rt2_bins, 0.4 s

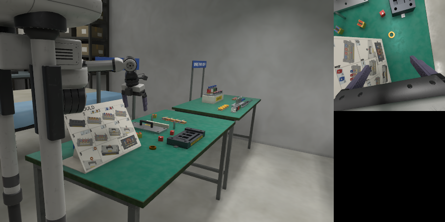R 695 156 266, 25 4 -97, 17 -98 0, 110. Base. Camera -143 -716 523, 76 61 -22, 63 -77 6

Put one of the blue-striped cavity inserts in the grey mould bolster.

0 115 174 157 125 135 155 93 128 128 128
